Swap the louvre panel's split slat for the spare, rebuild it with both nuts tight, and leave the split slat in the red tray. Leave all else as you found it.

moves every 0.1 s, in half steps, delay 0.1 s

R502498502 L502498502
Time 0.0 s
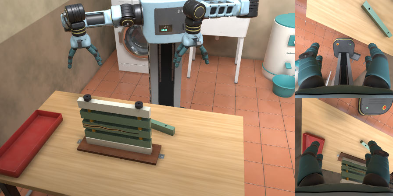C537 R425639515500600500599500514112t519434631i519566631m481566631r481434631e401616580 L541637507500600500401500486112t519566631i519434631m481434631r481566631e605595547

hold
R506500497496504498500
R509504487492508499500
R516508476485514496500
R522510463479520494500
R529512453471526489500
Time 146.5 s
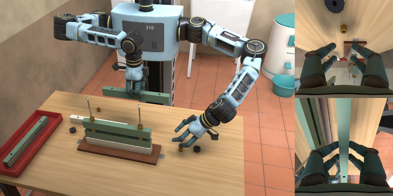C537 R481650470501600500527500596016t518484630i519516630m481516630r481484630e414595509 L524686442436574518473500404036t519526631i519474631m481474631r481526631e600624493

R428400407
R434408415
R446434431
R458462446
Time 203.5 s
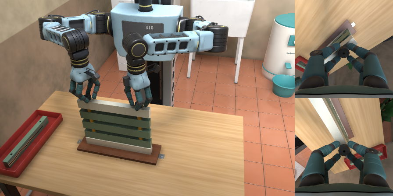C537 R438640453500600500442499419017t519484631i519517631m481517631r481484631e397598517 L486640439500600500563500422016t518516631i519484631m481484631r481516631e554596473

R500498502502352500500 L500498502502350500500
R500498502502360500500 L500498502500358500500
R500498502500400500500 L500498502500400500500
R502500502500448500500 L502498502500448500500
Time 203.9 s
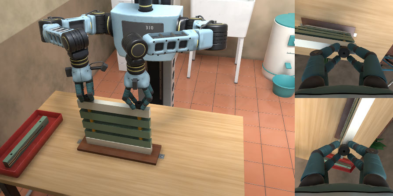C537 R438640453500600500529500404017t519484631i519517631m481517631r481484631e397601516 L486640439500600500600500504016t518516631i519484631m481484631r481516631e554594474

hold
hold
L500500502
Rt500505500i500495500m500495500r500505500 Lt500495500i500505500m500505500r500494500
hold
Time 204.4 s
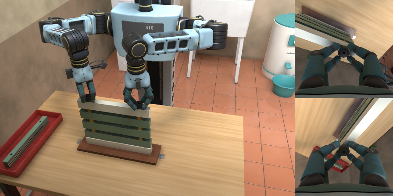C537 R438640453500600500536500407017t519484631i519517631m481517631r481484631e397601516 L486640439500600500599500511016t518516631i519484631m481484631r481516631e554594474

Rt500505500m500495500 L500498504498500500500t500495500i500505500
R500498504t500502499i500497499m500496499r500503499 Lt500498499i500504498m500503499r500496498
R500498504498508500500t500505498i500493497m500492497r500507497 L502498504498508500500t500495497i500508496m500507497r500492496
R500498502498548500500e502488502 L502498502500550500500t500496498
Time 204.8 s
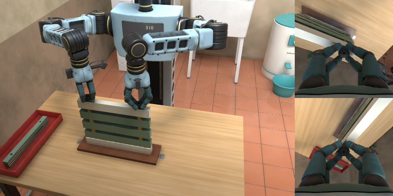C537 R438640453500600500536500407006t519489631i519512631m481513631r481488631e397601516 L486640439500600500599500511008t518512631i519488631m481489631r481511631e554594474

R500498502500596500500t500503499i500496499m500494498r500505499 L500498502500596500500t500496498i500508497m500506497r500493497
R500498502500630500500t500502499i500497499m500495498r500504499 L500498502500632500500t500496499i500508498m500505498r500494498
R500498504500644500500t500503499i500497499m500495498r500504499 L500498502500644500500t500496498i500508497m500506497r500493497e494508497
R500498504498648500500t500504499i500495499m500493498r500506498 L502498502500650500500t500495498i500509496m500507497r500492496
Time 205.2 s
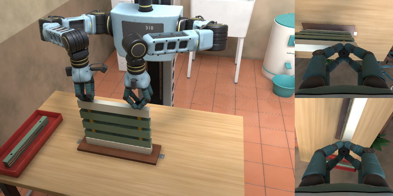C537 R438640453500600500493500400000t519492630i519508629m481509630r481492630e397599516 L486640439500600500594500467002t519509630i519491629m481492629r481507629e554596473

R500498502498650500500i500494498m500492497r500506497 L502498502498650500500t500494498i500510496m500508497r500491496
R500498502498650500500t499504499r500506497 L500498502498650500500
R500498502500648500500t499503499r500505498 L500498502498650500500
R500498504500648500500t499501499i500497499m500496498r500504499 L500498502498650498500m500508497
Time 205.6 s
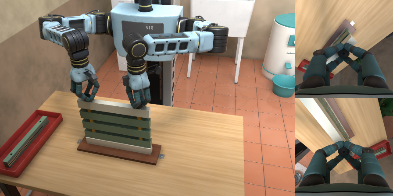C537 R438640453500600500418499443000t519493630i519507629m481508630r481493629e397598517 L486640439499600500534500406000t519507629i519492630m481493629r481506629e554597473

R500498504500648500500i500499500m500497499r500502500 L502498502498650500500i500508497m500506498r500493498
R500498504498648500500t500499500m500499500r500501500 L502498502500650500500t500498499i500507497m500505498r500495498
R500498504498648500500i500501500e504484502 L502498502500650500500t500499500i500506498m500503499r500497499
R500498504498650500500m500499500r500500499 L502498502498650498500i500504498m500502499r500498499
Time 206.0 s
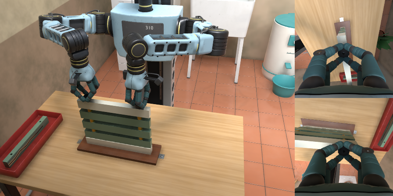C537 R438640453500600500404500526000t519492630i519507630m481508630r481492630e398597517 L486640439499600500448500414000t519507629i519492630m481493629r481506629e554599472

R502498502500650500500i500502501m500499500r500499500 L502498502498650500500t499500501i500503500m500501500r500499500
R502498502500650500500m500501500 L502500502498650500500t499501500i500502499m500499500r500500501
R502500502500648500500t500500501 L502500502500650500500t499501500i500501499r500501500
R500500502498648500500 L502500502500650500500t500501500i500501499r500501500
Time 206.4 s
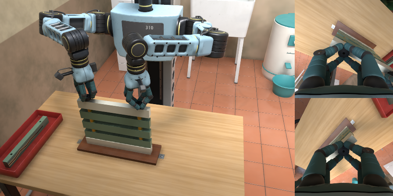C537 R438640453500600500460500592000t519491630i519508630m481508630r481491630e398594518 L486640439500600500401500487000t519508630i519491630m481493630r481507630e554601472

R500500502500648500500 L500500502500650500500m500499501
R500500502500650500500e506482503 L500500502498650500500e496502500
R500500502500650500500 L500500502498650500500i500501500r500499500
R500500502498648500500 L500500502498650500500
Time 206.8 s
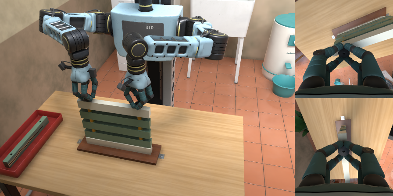C537 R438640453500600500555500584000t519491631i519508630m481509630r481492630e399591519 L486640439500600500435500576001t519508630i519491630m481493630r481508630e554602472

R500500502498648500500 L500500502500650500500
R500500502500648500500 L500500502500650500500i500501500r500500501
R500498502500650500500 L500500502500650500500
R500500502500650500500 L500500502498650500500m500499500
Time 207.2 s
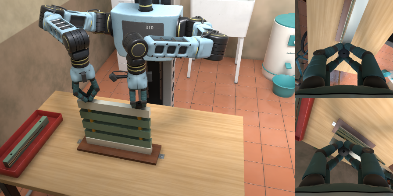C537 R438640453499600500598501522001t519491631i519508630m481509630r481492630e399589519 L486640439499600500508500600001t519508630i519491630m481492630r481508630e554603472

R500500504498640500500 L500500502498642500500t499501501
R500500504498600500500 L500500502500600498500
L500500502500552498500i500501500
Lt500501500r500500499
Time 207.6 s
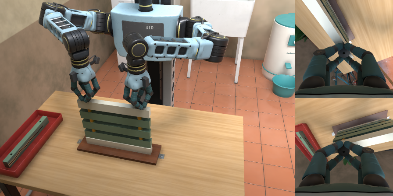C537 R438640453499600500581501441001t519491631i519508630m481509630r481492630e400586520 L486640439500600500580500560002t519509631i519491631m481492630r481509631e553604471

L502500502500504500500i500499500
hold
hold
R500498502502500498500t500499499i500501500 L500500502498500500500
Rt500498500i500503501m500502501r500497501 Lt500502501i500498501m500497501r500502501
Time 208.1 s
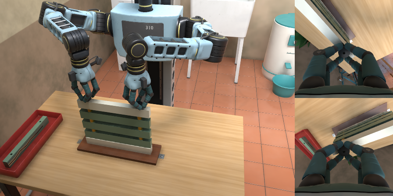C537 R438640453499600500579500438001t519491631i519508630m481509630r481492630e400586520 L486640439500600500583500556002t519509630i519491630m481492630r481509630e553604471

Rt500495500i500506501m500505501r500494501 L500498502t500505501i500495501m500494501r500505501
R500498504498492500500t500494501i500507501m500507501r500492501 L500498502500492500500t500507501i500493501m500492501r500507501
R500498504498452502500t500494500i500507500e502500500 L502498502502450500500t499506500m500493500r500507500
R500500502498404500500i500505500m500504500r500495500 L502500504502404502500t499504500i500496500m500495500
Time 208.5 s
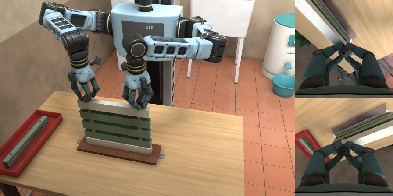C537 R438640453500600501579500439009t519487631i519512631m481513631r481488631e400587520 L486640439500600499582501557009t519513631i519487631m481488631r481512631e553604471

R500500502500368500500i500502500r500498500 L500500504500368502500m500498500r500502500
R500500502500356500500 L500500502500356500500e500492502
R500500502500352500500 L500500502500352500500
R500500502500352500500 L500498502500352500500
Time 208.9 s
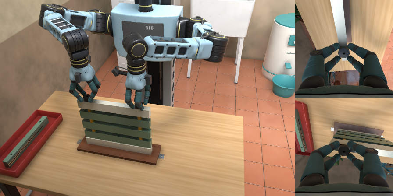C537 R438640453500600500600500500017t519483631i519516631m481516631r481483631e399588520 L486640439500600500530500595017t518517631i519484631m481484631r481516631e553604471

R500500502500352502500 L502498502500350500500
R500498502500352502500 L502498502500350500500
R502498502500352500500 L500498504500350502500
R500498504500350500500 L500498504500352502500
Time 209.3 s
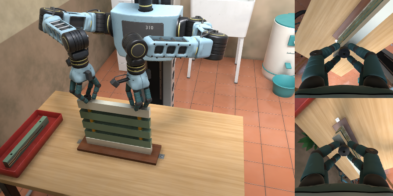C537 R438640453500600500564500577017t519483631i519516631m481517631r481483631e398591519 L486640439500600500445500583017t518517631i519483631m481484631r481516631e553602472

R500500504500350500500e500510496 L500500504500352500500e500490502
R500500504500350500500 L500500502500352500500
R502500502500352500500 L500498502500352500500
R502498502500352500500 L500498502500352500500
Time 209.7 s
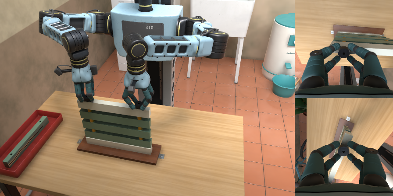C537 R438640453500600500480500598017t519483631i519516631m481517631r481483631e398594518 L486640439500600500400500510017t518517631i519483631m481484631r481516631e554601472

R500498502500352500500 L502500502500350500500
R500498502500352500500 L502500502500350500500
R500500502500352500500 L500498502500350500500
R500500502500352500500 L500498502500352502500
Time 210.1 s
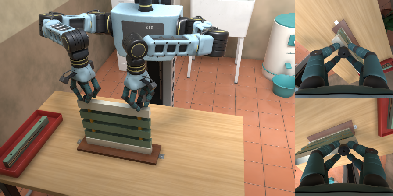C537 R438640453500600500412500547017t519483631i519516631m481517631r481483631e398596517 L486640439500600500430500429017t518517631i519483631m481484631r481516631e554600472

R500500502500350500500 L500498502500352502500e498484504
R500500504500350500500e502504498 L500500504500352500500
R500498504500350500500 L502498504502352500500
R500498504500352500500 L500498504502352500500
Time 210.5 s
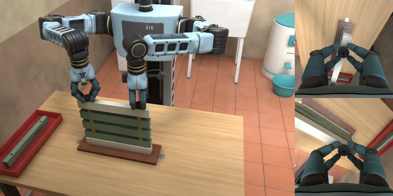C537 R438640453500600500408500461017t519483631i519516631m481517631r481483631e397598517 L486640439500600499510499401017t518517631i519483631m481484631r481516631e554597473

R500498502500352500500 L502498502500350502500
R502500502500352500500 L500498502500350500500
R502498502500352500500 L500500502500350500500
R500500502500360500500 L500500502500360500500
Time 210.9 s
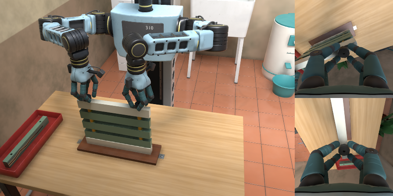C537 R438640453500600500472500404017t519483631i519516631m481517631r481483631e397599517 L486640439500600500584500445017t518517631i519483631m481484631r481516631e554595474

R500498502500400500500 L500498502500400502500
R500500502500446502500
L502498502
hold
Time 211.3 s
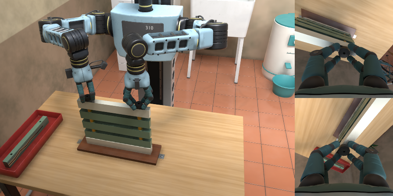C537 R438640453500600500536500407017t519483631i519516631m481517631r481483631e397601516 L486640439500600500600501507017t518517631i519483631m481484631r481516631e554594474

L502500502500500500500
R500498502t500505500i500495500m500495500r500505500 Lt500495500i500505500m500504500r500495500
R500498502500502498500
Ri500495500m500495500 L500498502500500498500t500495500i500505500m500504500r500495500
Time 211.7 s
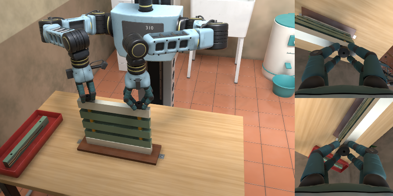C537 R438640453499600500537500407016t519484631i519516631m481516631r481484631e397601516 L486640439499600500600501508016t518516631i519484631m481484631r481516631e554594474

R500498502i500496499m500496499r500503499 Lt500498499i500503499m500502499r500497499
R500498502502508500500t500507497i500489495m500488495r500511495 L500498502500508498500t500494497i500510496m500509497r500491496
R500498502502548500500t500511495i500483492m500482491r500517492 L502498502500550500500t500494497i500511495m500509496r500490496
R500498502500596500500m500484492r500515493 L502498502500596500500m500508497
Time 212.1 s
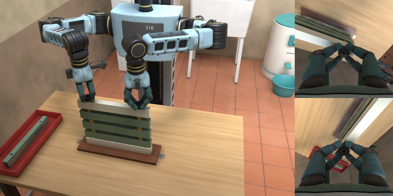C537 R438640453500600500534500406003t519490630i519509630m481509630r481491629e398601516 L486640439500600500600500505006t518511630i519489631m481490630r481509630e554594474

R500496504500630500500t499508497i500486493m500487494r500513494e502488502 L502498502500630500500t500494498i500511495m500507497r500492497
R500496504498644500500i500487493m500487494r500512494 L502498502500644500500t500493497i500513494m500510495r500490495
R500496504500648500500t499507497r500512494 L500496502500650500500t500491496i500515493m500512494r500488494
R502496504500650500500t499506498i500488495m500488495r500511495 L500496502500650500500t500491496i500516492m500513493r500486493
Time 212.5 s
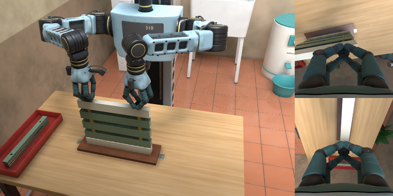C537 R438640453500600500472500404000t519494629i519505629m481505628r481495628e397599516 L486640439500600500584500445000t519508629i519492629m481493629r481506629e554596473

R502496504500650500500t500504498i500491496m500492496r500508496 L500496502500650500500i500516492m500514493
R502496504500650502500t500502500i500494498m500494498r500506498 L502496502500650500500i500515493m500512494
R502496504500648502500t499501500i500496498m500497499r500504499 L502496502500650500500t499494498i500513495m500510496r500491496
R502496502500648502500t499500501i500498499m500499500r500502500e506484501 L502496502500648500500t499496499i500511496m500508497r500493497
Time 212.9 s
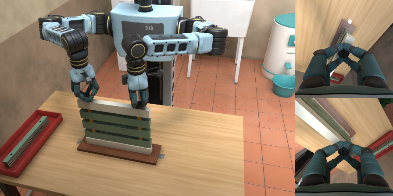C537 R438640453500600500408500461000t519494629i519506629m481505629r481494629e397598517 L486640439500600500510500400000t519505628i519493629m481495628r481504628e554598473

R502498502500648500500t499499501i500499500m500499500r500501500 L502496502500648500500t499497500i500509497m500506498r500494498
R502498502500650500500i500501500m500501500r500499500 L502498502500648500500t499499500i500506498m500504499r500497499
R500498502500650500500t500499500 L502498502500650500500t499500500i500504498m500502499r500498499
R500498502500650502500i500501500m500501500r500499500 L502498502500650502500t500501500i500503499m500501500r500499500e498506498
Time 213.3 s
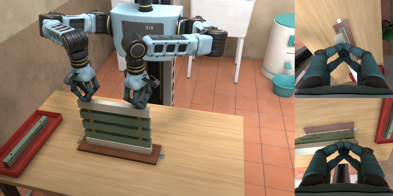C537 R438640453501600500417500556000t519493630i519507630m481507630r481493630e398595517 L486640439501600500422501438000t519506630i519492630m481494629r481506629e553600472

R500498502500650502500t500498500 L502498502500650502500t500501500i500502499m500500501r500501500
R500498502500650502500r500498501 L502498500500650500500t500501500i500501499m500499500
R500498502500648500500i500502501 L502498500500650500500t499501500m500498500r500501500
R500498502500648500500m500501501e506482503 L500498500500650500500i500500499
